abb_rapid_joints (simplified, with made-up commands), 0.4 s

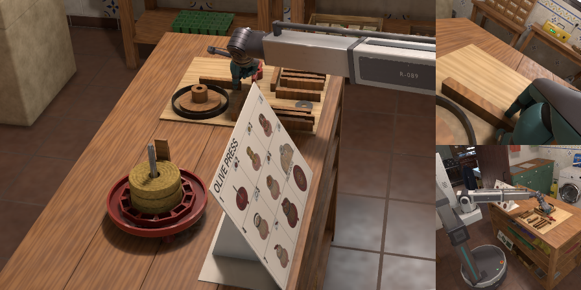R joints 24 80 244 -35 -61 81, 747 -405 35, 16 0 -99, -1 -100 0, 4, tips 15 32 122, 15 67 123, 6 36 87, -9 31 78, -19 32 70. Torso joints 712. Base. Camera 286 1400 1137, 23 -78 -58, -97 -25 -5
MoveAbsJ [24.3,80.3,244.1,-34.6,-60.7,81.4], v10, fine, tool0;
g_MoveTo 4.5;
Set_thumb [14.9,32.2,121.8];
Set_index [15.1,67.0,122.7];
Set_middle [6.2,36.3,86.9];
Set_ring [-9.0,31.4,78.3];
Set_little [-18.7,31.9,70.5];
Set_torso [712.2];
Set_base [0.0,0.0,0.0];

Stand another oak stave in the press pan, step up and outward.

MoveAbsJ [24.3,79.7,247.0,-34.8,-60.2,81.8], v30, fine, tool0;
g_MoveTo 0.0;
Set_thumb [16.0,42.4,119.8];
Set_index [16.6,59.8,121.3];
Set_middle [6.2,35.3,84.8];
Set_ring [-9.0,30.4,75.3];
Set_little [-17.7,31.9,68.5];
Set_base [0.0,-0.1,0.0];
